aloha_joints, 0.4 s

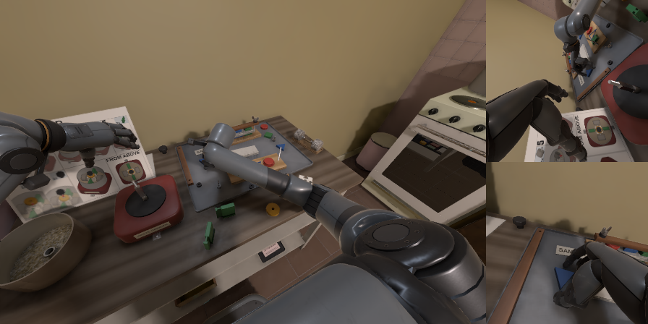R joints 34 32 -36 102 23 -77 71, 647 -100 20, 4 32 -95, 96 -28 -5, 33, tips 17 12 124, 27 80 125, 6 44 75, -13 40 66. L joints 39 60 -21 123 67 -67 -25, 600 158 197, 51 10 -86, -31 95 -8, 96, tips 17 13 122, 29 -106 123, 6 -107 125, -18 -107 121. Torso joints 590. Base. Camera 125 -34 508, 65 -29 -70, -41 -91 0
[0.676, 1.044, -0.370, 2.140, 1.177, -1.177, -0.438, 1.00, 0.017, 0.013, 0.122, 0.029, -0.106, 0.123, 0.006, -0.107, 0.125, -0.018, -0.107, 0.121, 0.593, 0.554, -0.622, 1.774, 0.402, -1.347, 1.241, 0.34, 0.017, 0.012, 0.124, 0.027, 0.080, 0.125, 0.006, 0.044, 0.075, -0.013, 0.040, 0.066, 0.590, 0.000, 0.000, 0.000]

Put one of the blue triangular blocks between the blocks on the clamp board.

[0.676, 1.043, -0.371, 2.138, 1.176, -1.176, -0.439, 1.00, 0.017, 0.013, 0.122, 0.029, -0.106, 0.124, 0.006, -0.107, 0.125, -0.018, -0.107, 0.121, 0.592, 0.554, -0.622, 1.772, 0.401, -1.344, 1.241, 0.23, 0.017, 0.022, 0.124, 0.027, 0.074, 0.125, 0.006, 0.044, 0.075, -0.013, 0.040, 0.067, 0.590, 0.000, 0.000, 0.000]
